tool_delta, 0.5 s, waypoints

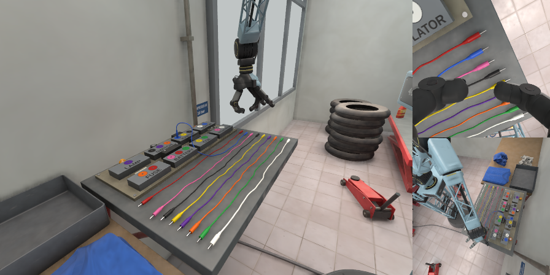R 183 257 907, 6 100 2, 92 -6 39, 27, tips 0 -26 158, 30 122 159, 0 24 160, -30 125 157. Base. Camera 378, -2 39 92, 100 5 0

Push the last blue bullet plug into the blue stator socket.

R501493579500500524500t500500500i500503497m500499500r500499500 B500500500
